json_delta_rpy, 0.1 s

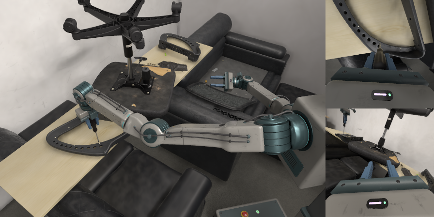R 763 158 917, 25 97 2, 86 -23 45, 40. L 488 863 973, 1 0 -100, 50 -87 0, 30. Camera -366 684 1865, 70 -13 -70, -19 -98 0

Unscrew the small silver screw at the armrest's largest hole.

{"left": {"rotation": {"roll": -0.1, "pitch": 0.2, "yaw": -11.7}, "grip": 0.00}}
